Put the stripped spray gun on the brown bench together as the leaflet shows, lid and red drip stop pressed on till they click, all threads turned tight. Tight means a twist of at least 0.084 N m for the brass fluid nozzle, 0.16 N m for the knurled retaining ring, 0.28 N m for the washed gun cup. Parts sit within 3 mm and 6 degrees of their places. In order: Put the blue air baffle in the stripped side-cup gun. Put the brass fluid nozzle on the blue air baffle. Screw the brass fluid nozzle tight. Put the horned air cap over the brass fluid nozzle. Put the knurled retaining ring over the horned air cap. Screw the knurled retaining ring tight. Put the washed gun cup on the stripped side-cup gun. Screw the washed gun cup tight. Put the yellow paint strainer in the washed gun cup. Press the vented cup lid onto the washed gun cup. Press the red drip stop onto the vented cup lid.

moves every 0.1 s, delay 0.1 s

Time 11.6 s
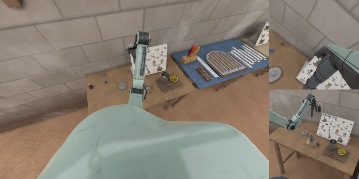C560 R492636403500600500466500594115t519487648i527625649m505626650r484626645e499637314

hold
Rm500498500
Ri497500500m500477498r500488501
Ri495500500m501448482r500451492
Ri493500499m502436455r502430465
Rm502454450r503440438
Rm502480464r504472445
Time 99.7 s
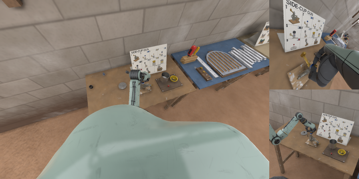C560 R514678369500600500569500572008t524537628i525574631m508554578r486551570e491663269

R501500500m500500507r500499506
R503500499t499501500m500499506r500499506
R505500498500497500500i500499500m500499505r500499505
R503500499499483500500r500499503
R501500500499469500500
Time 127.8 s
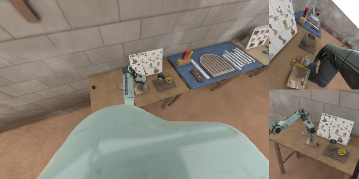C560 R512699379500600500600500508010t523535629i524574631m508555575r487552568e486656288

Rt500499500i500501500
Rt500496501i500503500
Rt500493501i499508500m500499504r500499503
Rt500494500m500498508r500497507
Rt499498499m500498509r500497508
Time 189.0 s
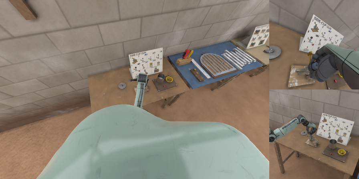C560 R511697381499600500524500597029t514532648i532578650m508581649r487552567e494663268

R502500500500518499500t514527492m500486495
R501500500500518500500
R499500500499514500500t515527492i496485495m500490497
R498500501499509500500
R498500501500507500500t517528492i496484495
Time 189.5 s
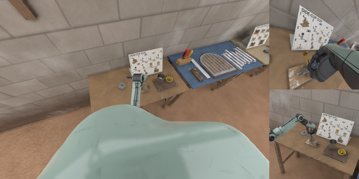C560 R511697380500600500549500587028t513532648i532579650m508578649r487552567e492663269

R499500500500507500500
R499500500500507500500t519528491
R500500500499507500500
R500500500499511500500
R500500500500515500500t511528491
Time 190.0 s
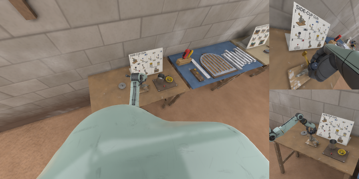C560 R511697381500600500562500578029t519531649i531579650m508580649r487552567e491662271

R500500500500518500500
R501500499499519500500
R502500498499515500500t503526492i497487496m499487495
R503500497500510500500
R503500495500507500500t496520494m499485495
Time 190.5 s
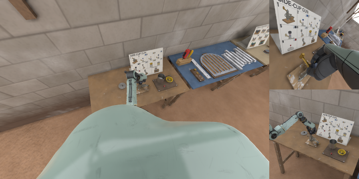C561 R510697381500600501580500561023t530536648i530576650m507581649r487552567e489661275

R503500495499507500500
R503500495499507500500t495521493
R503500495499507500500
R503500494499510500500t495521493i499490496
R503500494499515500500
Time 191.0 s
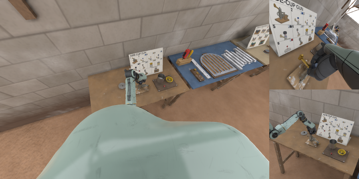C561 R510697381500600501586500551024t526535648i530575649m507582650r487552567e488660278

R504501494499518500500
R503501494499518500500t496523493i498492498m500484494
R503500494498518500500
R503500493498519500500
R503501493499519500500
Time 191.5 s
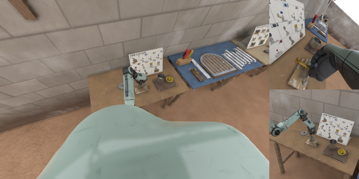C561 R510696381500600501598500520026t520533648i531574649m509583650r487552567e487656286

R503501492498518500500
R503501492498512500500t504525492i499495498m499483493
Rt504525492i498493497m499485494
hold
hold
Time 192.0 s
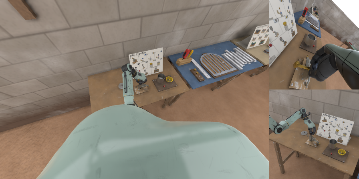C561 R511697382500600501600500504024t520534648i531572648m509583650r487552567e486654290

R500498497500500500500
hold
R501498496t502524492i499492498m498483495
hold
R500499499500500500500
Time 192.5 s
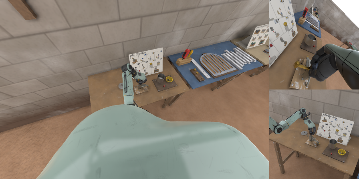C561 R510696383500600502600500505023t521535648i530571648m508583651r487552567e486654291

hold
Rt501525492m500483494
hold
R500500500500500500500
hold
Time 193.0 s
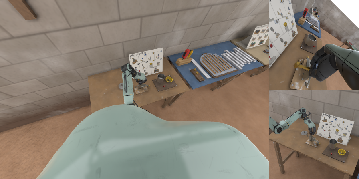C560 R510697383501600502600499505021t521536648i530570648m508583651r487552567e486654292

R500499499
hold
Rt500522493i499495498m499484494
Rt500510498i499498499m500493498
Rt500499500i500501500m501500500
Rm500501500
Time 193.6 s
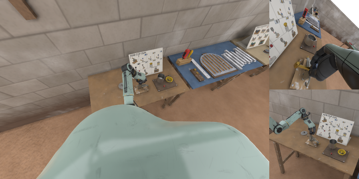C560 R510696383501600502600499505025t521534648i530571648m509584651r487552567e485654292

hold
Rt500500499i500501500m500501500
Rt500499500i500502500m500501500
Rt500494500i500508500m500505499r500499502
Rt499489500i500516501m500507499r500498506
R500500500t499491500i500516501m500505499
Ri500509501m500501500r500499506
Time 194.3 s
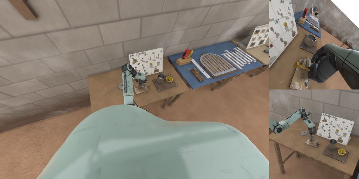C560 R510696383500600502600499505045t520524648i531586649m509591650r487550572e486654292

Rt499499501m500498500r500499506
Rm500497500r500499505
Rr500499504
hold
hold
R501490495498502500500t500498500i500502500m500503500
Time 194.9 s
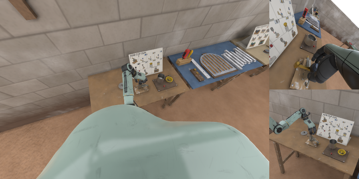C560 R510696383500600502600499505046t519523649i531589650m508589650r487549580e485654292

R502478491t500494500i500506500m500506500
R506469495499498500500t500491500i500509500m500509500
R512465501499494500500t500489500i500510500m500510500
R525471510499489501500t500489500i500511500m500511500
R539483517499485501500t500489500i500511500m500511500
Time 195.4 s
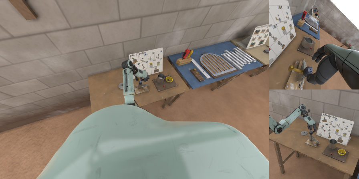C560 R515682382500600500599500510067t519513649i531599650m509599650r487549580e488653294

R546493519500483500500t500489500i500511500m500511500
R547501519500482499500t500489500i500511500m500511500
R546507517501483499500t500491500i500508500m500508500
R545511517501483500500
R545515517501482500500
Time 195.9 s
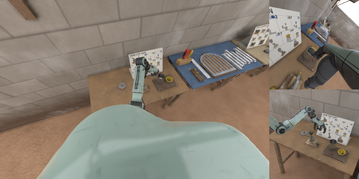C560 R540681392500600499591501542100t519496649i531616650m509615650r487549580e500651296

R545518518501482500500
R545520517502483500500
R544521516502483500500
R541521515502484500500
R536518514502486499500
